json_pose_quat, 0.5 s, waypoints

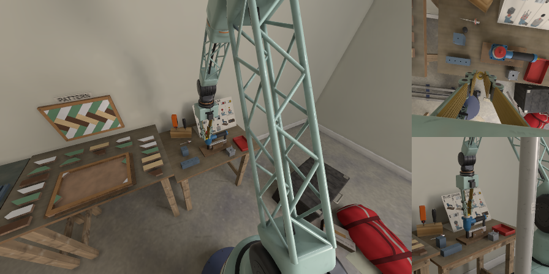R 741 -36 253, 2 -1 -100, 15 -99 1, 23. Base. Head -18 41. Camera 60 184 867, 72 -23 -66, -30 -95 0
{"arm": {"position": [0.741, -0.036, 0.253], "rotation": [0.005, 0.997, 0.073, 0.010], "gripper": 0.023}, "base": [0.000, 0.000, 0.000], "head": [-0.310, 0.719]}

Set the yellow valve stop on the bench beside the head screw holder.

{"arm": {"position": [0.693, -0.004, 0.156], "rotation": [0.000, 0.997, 0.073, 0.000], "gripper": 0.014}, "head": [-0.311, 0.719]}
